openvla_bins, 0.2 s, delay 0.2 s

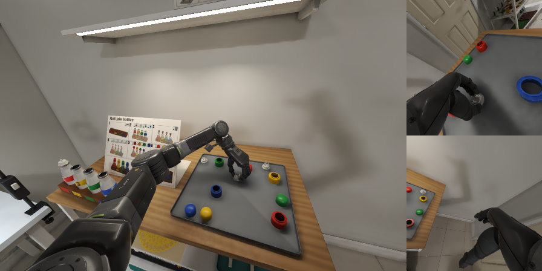R 380 10 135, 7 87 49, 63 -42 65, 96, tips 15 -12 123, 21 106 124, 4 106 125, -13 107 122, -28 104 102. L 152 177 649, 7 87 48, -81 -23 54, 22, tips 14 -28 124, 24 -64 125, 6 -65 126, -10 -41 60, -21 -40 55. Base. Camera 510, -7 -87 -49

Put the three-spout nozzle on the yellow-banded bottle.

128 128 128 128 128 128 255 128 128 128 128 128 128 128 128 128 128 128 128 128 128 128 105 112 109 127 118 122 17 128 126 127 128 129 128 128 130 127 128 128 127 128 128 127 128 128 128
